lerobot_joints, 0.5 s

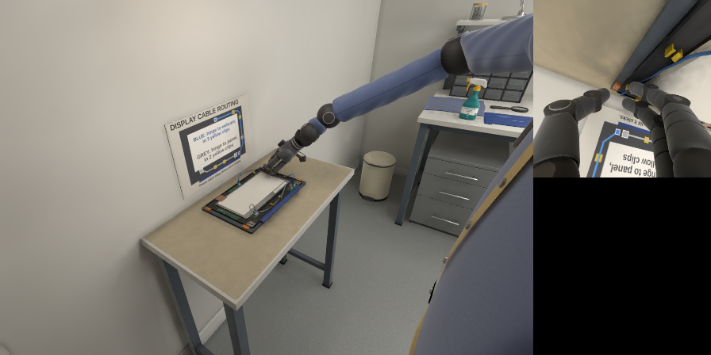R joints 72 60 -102 91 -16 -18 -13, 928 -434 866, 68 17 -71, -43 88 -21, 25, tips 0 -32 177, 15 20 178, -15 11 178. Torso joints 828. Base. Camera 164 329 1468, 61 -59 -52, -72 -70 -5
{"j1.pos": 71.8, "j2.pos": 59.8, "j3.pos": -102.5, "j4.pos": 91.3, "j5.pos": -16.2, "j6.pos": -18.3, "j7.pos": -12.8, "grip.pos": 16, "thumb_x.pos": 0.0, "thumb_y.pos": -32.0, "thumb_z.pos": 176.8, "index_x.pos": 15.2, "index_y.pos": 20.4, "index_z.pos": 178.2, "middle_x.pos": -15.2, "middle_y.pos": 10.8, "middle_z.pos": 177.9, "t1.pos": 827.7, "forward.pos": 0.0, "left.pos": 0.0, "turn_left.pos": 0.0}

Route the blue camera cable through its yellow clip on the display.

{"j1.pos": 74.7, "j2.pos": 55.6, "j3.pos": -100.9, "j4.pos": 89.8, "j5.pos": -32.8, "j6.pos": -25.0, "j7.pos": 3.6, "grip.pos": 17, "thumb_x.pos": 0.0, "thumb_y.pos": -32.2, "thumb_z.pos": 176.8, "index_x.pos": 15.2, "index_y.pos": 20.9, "index_z.pos": 178.5, "middle_x.pos": -15.2, "middle_y.pos": 10.8, "middle_z.pos": 177.9, "t1.pos": 828.6, "forward.pos": 0.0, "left.pos": 0.0, "turn_left.pos": 0.0}
